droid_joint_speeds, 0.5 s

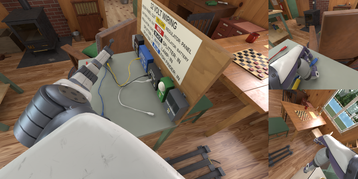R joints 11 117 23 86 115 -85 7, 429 -488 559, 0 0 -100, 100 0 0, 96, tips 15 -12 123, 21 106 124, 4 106 125, -13 107 122, -28 104 102. L joints 32 49 -8 39 5 -50 107, 540 792 6, 50 17 -85, 33 -94 0, 18, tips 17 -24 107, 17 -70 108, 7 -43 74, -10 -40 66, -21 -39 59. Torso joints 713. Base. Head 44 52. Camera 105 52 617, 44 43 -79, 69 -72 0

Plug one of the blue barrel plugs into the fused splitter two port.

[-0.01, 0.01, 0.00, 0.00, 0.00, 0.01, 0.00, 0.00, 0.000, 0.000, 0.000, 0.000, 0.000, 0.000, 0.000, 0.000, 0.000, 0.000, 0.000, 0.000, 0.000, 0.000, 0.000, 0.09, -0.04, -0.03, -0.17, -0.05, 0.10, 0.00, 0.88, 0.001, -0.011, -0.001, 0.000, 0.011, 0.000, 0.000, 0.000, 0.000, 0.000, 0.000, 0.000, 0.000, 0.000, 0.000, 0.000, 0.000, 0.000, 0.000, 0.00, 0.00]
